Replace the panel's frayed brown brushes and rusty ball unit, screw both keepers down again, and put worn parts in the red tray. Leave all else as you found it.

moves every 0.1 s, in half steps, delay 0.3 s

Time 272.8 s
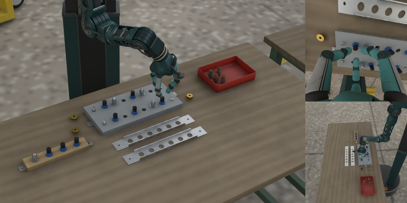C539 R517784623501600501401501486026t500479652i519511652m482511652e457740667

R410500433499532502500
R413500432499532502500
R412500431499532502500
R412502431500532503500
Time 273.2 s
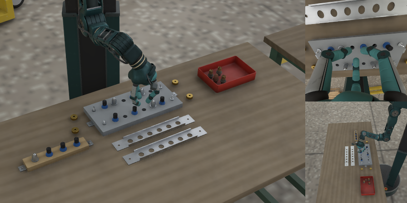C539 R499784609501600501401501510026t500479653i519511652m482511652e453740669

R412500431500532503500
R410500433499532502500
R410500433499532502500
R410500433499530502500
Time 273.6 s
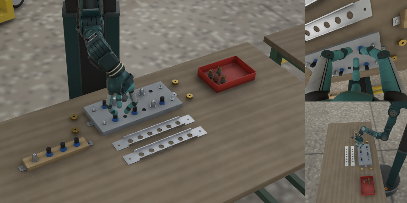C539 R480784595501600501406500533026t500479653i519511652m482511652e452740665

R412500434499530502500
R412500434499530502500
R410500433499528502500
R410500433499528502500
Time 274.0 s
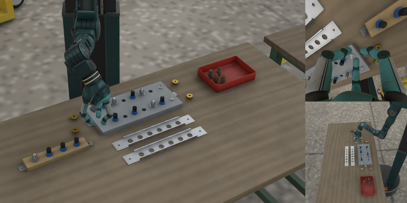C539 R461784581501600501415500553026t500479653i519511652m482511652e449739656

R412500434499528502500
R412498434499526502500
R410498433499524502500
R412500434499524502500
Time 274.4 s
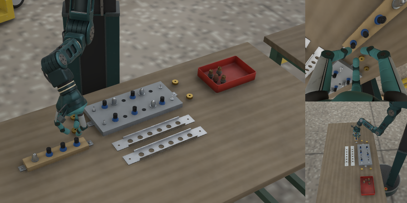C539 R445784568501600500427500568026t500479653i519511652m482511652e444735644

R420500440499520502500
R432500450499516502500
R454504465500512500500
R475510480
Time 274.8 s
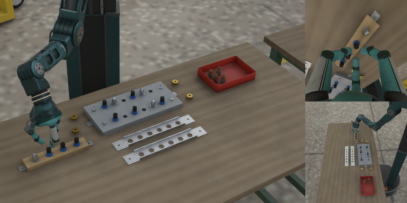C539 R424784553500600500442500582026t500479653i519511652m482511652e436728631

R491508492499502502500
hold
R500500500
hold
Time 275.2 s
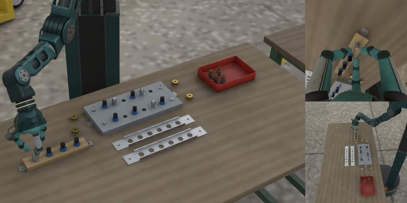C539 R415785546501600501448500585026t500479653i519511652m482511652e430720622

hold
R499512502
R499524502
R499532502
R500532500
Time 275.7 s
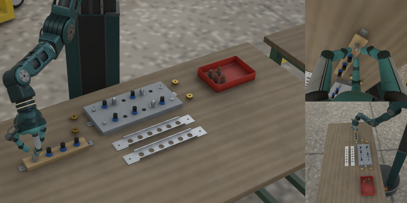C539 R415786546500600500448500586026t500479653i519511652m482511652e430720622

R500526500
R500518500
R500510500
hold
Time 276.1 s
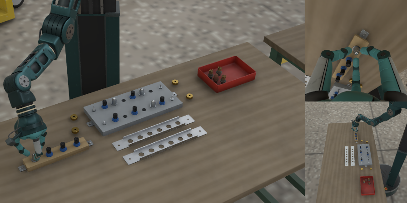C539 R415792546500600500448500586026t500479653i519511652m482511652e429719621

hold
Rt500503500i498499500m502499500
Rt500505500i493496500m507496500
Rt500505500i491495500m508495500
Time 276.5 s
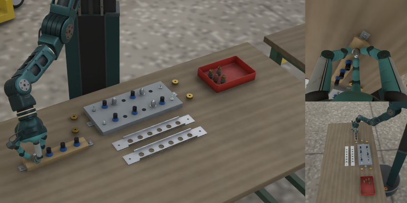C539 R415794546500600500448500585026t500479653i519511652m482511652e429718621

Rt500505500i496498500m504497500
Rt500505500i500500499m501500500
Rt500502499i497498498m504498498
Rt500504497i491495496m509495496
Rt500507496i487493494m513493493
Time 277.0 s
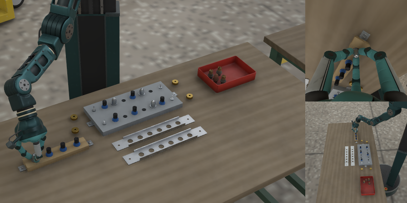C539 R414794546500600500448500586015t500484653i514508653m486508653e429718621

Rt500508496i487493494m513493493
R500500500
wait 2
R500492500
R500482500
R500466500500498500500
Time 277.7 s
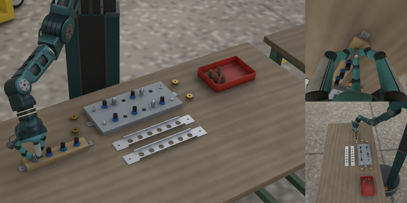C539 R415794546500600500448500585013t500485652i513507652m487507653e429718621

R505452504500494500500
R516446513500490500500
R533452526500484500500
R554470544500478500500
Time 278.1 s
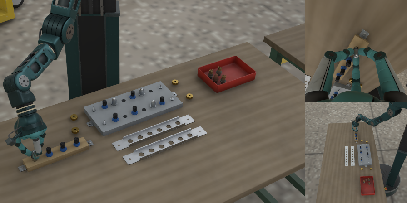C539 R415789546500600500447500585013t500485652i513507652m487507653e429720622

R571488558501472498500
R582498567503468500500
R585500566502466501500
R585500569500464500500
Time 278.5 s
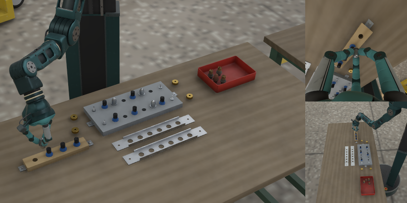C539 R423781553500600499437500577013t500485652i513507652m487507653e433725628

R584500568501464498500
R584500568501464498500
R585500566501462498500
R585500569501462498500
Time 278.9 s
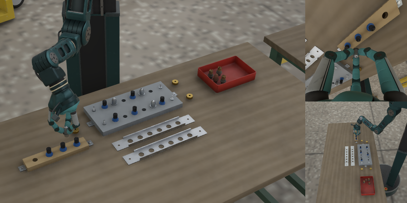C539 R441781568499600499419500559013t500485652i513507652m487507653e441733640

R584500568501462498500
R584500568501464498500
R584500568501466498500
R584500568501468498500
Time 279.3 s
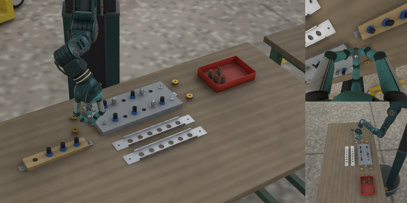C539 R459781582500600500406500535013t500485652i513507652m487507653e447737651

R581502565501470498500
R570510557501474498500
R554518544500480500500
R531526525500488500500
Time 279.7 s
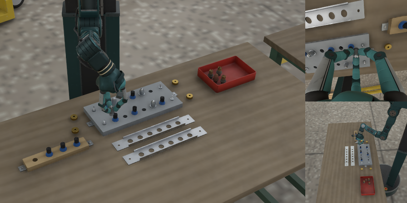C539 R476781596500600500401500511013t500485652i513507652m487507653e451740661

R512528510501494498500
R502518501
hold
hold
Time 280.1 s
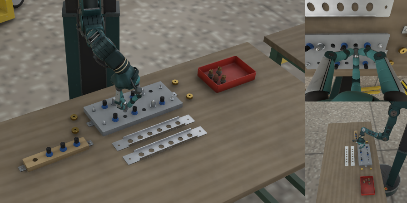C539 R486785604499600500400499498013t500485652i513507652m487507653e452740666

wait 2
R500504500
R498508499
R498512499
R500512500
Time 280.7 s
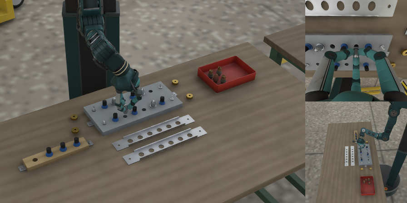C539 R486787604500600500400500498013t500485652i513507652m487507653e452740667

R500510500
R500510500
R500510500
R500512500
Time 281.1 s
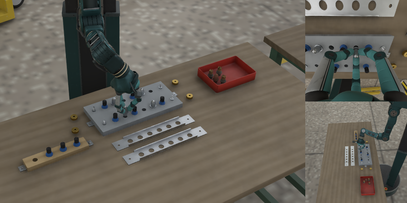C539 R486789604500600500400500498013t500485652i513507652m487507653e452740667

R500512500
R500510500i488494494m513494493
R500510500i488494494m513494493
R500510500t500506497i491496495m510496495
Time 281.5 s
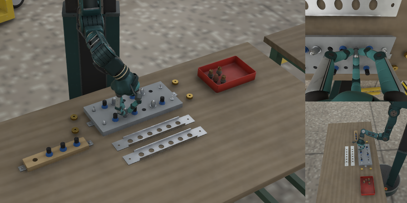C539 R486791604500600500400500498013t500485652i513507652m487507653e452740667

R500506500t500502499i497498499m503499499
R500502500t500499500i501500500m499500500
Rt500499500m499501500
Rt500498500i502501500m499501500
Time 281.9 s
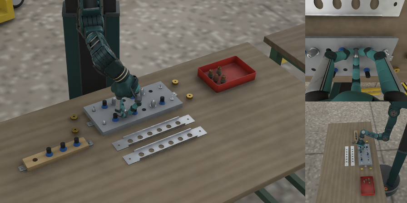C539 R486794604500600500400500498013t500485652i513507652m487507653e452740667

Rt500498500i502501500m498501500
Rt500496500i504502500m497502500
Rt500498500m496502500
hold
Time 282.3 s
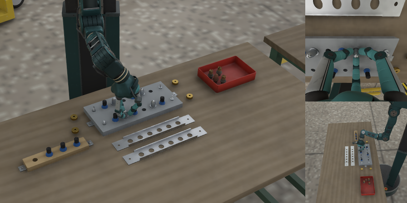C539 R486794604500600500400500498017t500483652i514508653m486508653e452740667

hold
Rt500499500
Rm500500499
hold
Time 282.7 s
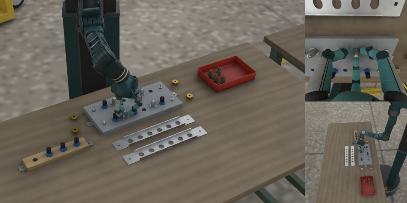C539 R486794604500600500400500498024t500480652i518510653m482510653e452740667

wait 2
R500484500
R498468499t500499500i501501499m499501500
R494458495500504500500
R484458487500510500500
R464468468500518500500
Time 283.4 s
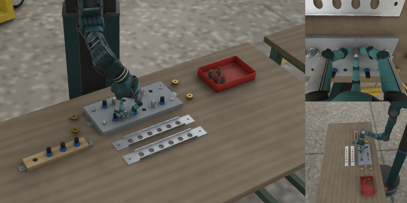C539 R486793604500600500400500498025t500479652i518510653m482510652e452740667

R444482452500526500500
R430494441502532501500
R425498437502534501500
R427500438499536502500
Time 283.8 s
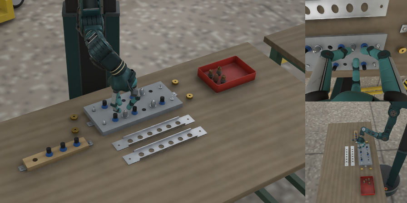C539 R482785601500600500400500505027t500478652i519511652m481511652e452740665

R430500441499538502500
R430500443499538502500
R433500443499538502500
R433500443499538502500
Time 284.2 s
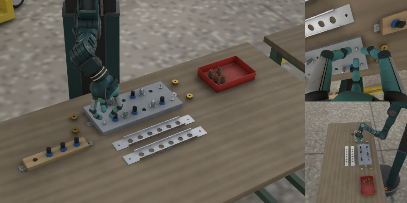C539 R467784588501600501404500529027t500478652i519511652m481511652e450739658

R433500443500538500500
R431500442500536500500
R428500439499536502500
R425500437499536502500
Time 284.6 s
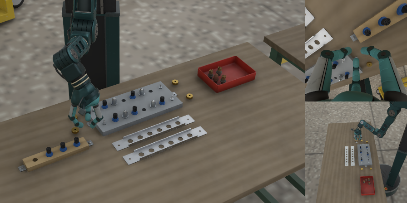C539 R453784576500600500416500554027t500478652i519511652m481511652e447737650

R427500438499536502500
R434500444499530502500
R447500454499522502500
R463504470499514502500
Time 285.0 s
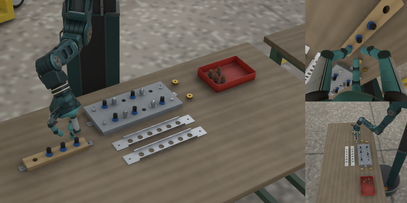C539 R438784563501600501433500575027t500478652i519511652m481511652e441733640

R480508484
R494508495500502500500
hold
hold
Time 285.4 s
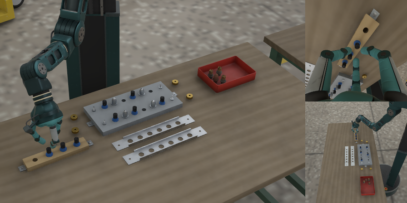C539 R426784554500600501447500585027t500478652i519511652m481511652e436728631

hold
R500512500
R500526500
R500534500
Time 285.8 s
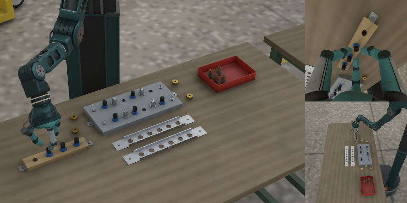C539 R425785553500600501448500586027t500478652i519511652m481511652e436727631

R500534500
R500528500
R500518500
R500508500
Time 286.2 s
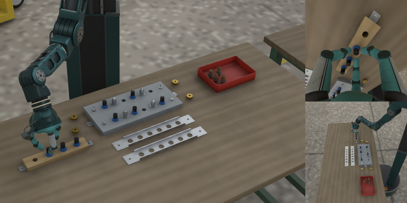C539 R425791553500600501448500585027t500478652i519511652m481511652e436727630

hold
hold
Rt500503500i499499500m502499500
Rt500505500i497498500m504498500
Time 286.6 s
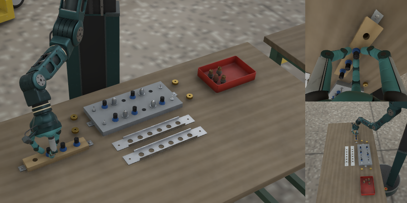C539 R425794553500600501448500585027t500478652i519511652m481511652e436727630

R500502500t500505500
Rt500505500i497498500m504498500
Rt500505500i497498500m504498500
Rt500505500i497498500m504498500
Rt500505500i497498500m504498500
Rt500499500i497498501m499500500
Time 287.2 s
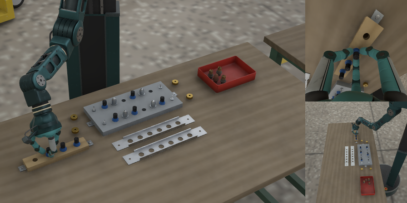C539 R425794553500600501448500586019t500484652i516509652m484509652e436727630

Rt500502499i499500500m502499499
Rt500505497i496498497m506496497
Rt500509496i493496495m510494495
Rt500508497i493496496m509495496
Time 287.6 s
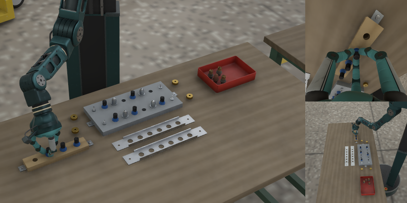C539 R425794553500600500448500585014t500487653i514508653m486508653e436727630

Rt500507497
hold
hold
hold
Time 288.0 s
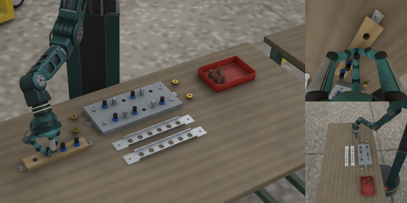C539 R425794553500600501448500585012t500488652i513508652m487507652e436727630

R500492500
R500482500
R500464503500498500500
R503452505500494500500
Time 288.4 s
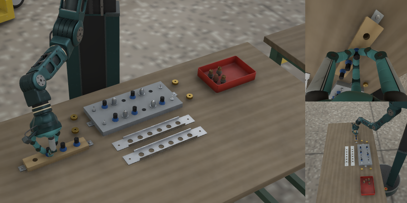C539 R425794553500600501448500585012t500488653i513508652m487507653e436727630

R513448519500490500500
R526454534500484500500
R546470558500478500500
R560488575500472500500t500508497i492495496m510494495
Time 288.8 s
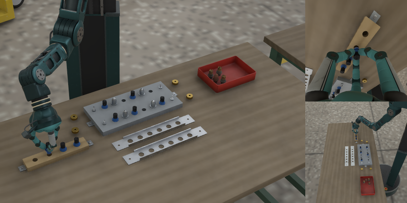C539 R425788553500600500447500585012t500488653i513508652m487507653e436728631

R569498584500468500500t500509496i491495495m511493494
R569500587501466498500i490494495
R570500588503464500500
R569502587503462500500
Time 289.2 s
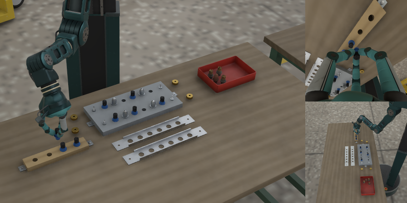C539 R434781564500600500435500576011t500488653i513508652m487507653e440733641

R569502587501462498500
R569500587501462498500
R569500589500462500500
R568500588501464498500
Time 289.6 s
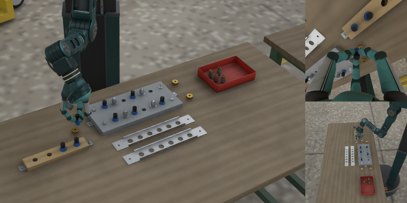C539 R448781582499600500417500556011t500488653i513507652m487507652e446739655

R569500587501464498500
R569500587501466498500
R569502587501468498500
R566502584501470498500
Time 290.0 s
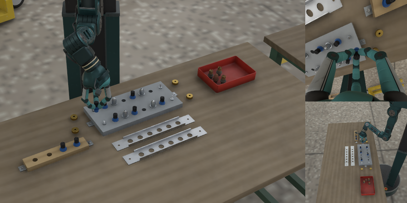C539 R463781601500600500405500532011t500488653i513507652m487507652e450741671

R556508571501474498500
R544518557501480498500
R526526531501488498500
R510528513501494498500t500506497i494497497m508495496
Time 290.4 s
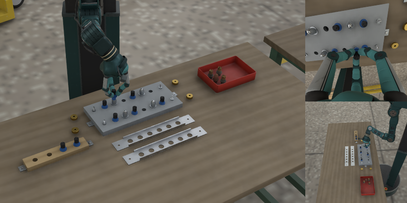C539 R477781619500600500400500508011t500488653i513507652m487507652e448740684

R503520503
hold
hold
hold
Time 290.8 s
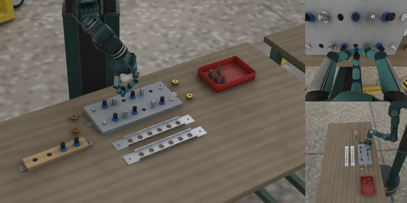C539 R484786627500600500400500498011t500488653i513507652m487507653e445739688

R500502500
R500506500
R501510498
R503512500
R502512501
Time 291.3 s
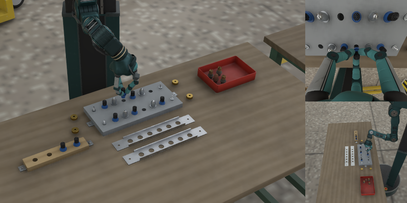C539 R484787627501600500400501497011t500488653i513508652m487507653e445739689

R500510500
R500510500
R500510500
R500512500
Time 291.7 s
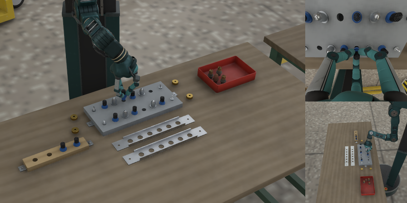C539 R484789627500600500400500497011t500488653i513508652m487507653e445739689

R500512500
R500510500
R500510500
R500508500t500503499i497498499m504497498
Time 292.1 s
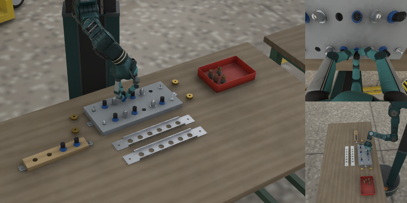C539 R484792627500600500400500497011t500488653i513508652m487507653e445739689

R500504500t500501500i499500500m501500500
R500502500t500499500i501500500m499500500
Rt500498500i501501500m499501500
Rt500498499i502501499m498501499
